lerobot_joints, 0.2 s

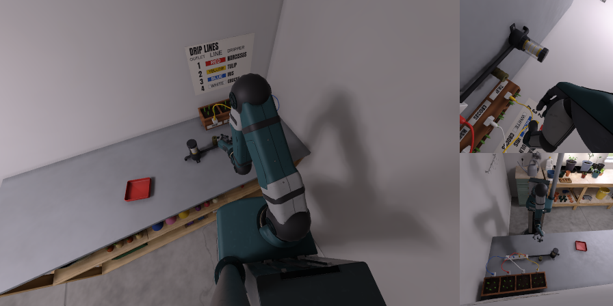R joints -18 46 142 -88 -82, 526 117 1076, 92 -33 -23, 34 94 0, 13, tips 17 27 106, 17 67 108, 7 43 74. Torso joints 806. Base. Camera 8 166 1742, 52 -6 -85, -10 -99 0
{"j1.pos": -17.8, "j2.pos": 46.4, "j3.pos": 142.5, "j4.pos": -88.2, "j5.pos": -82.2, "grip.pos": 14, "thumb_x.pos": 16.9, "thumb_y.pos": 26.9, "thumb_z.pos": 106.3, "index_x.pos": 17.2, "index_y.pos": 67.2, "index_z.pos": 107.7, "middle_x.pos": 6.6, "middle_y.pos": 43.5, "middle_z.pos": 73.9, "t1.pos": 805.5, "forward.pos": 0.0, "left.pos": 0.0, "turn_left.pos": 0.0}

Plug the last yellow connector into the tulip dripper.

{"done": true}
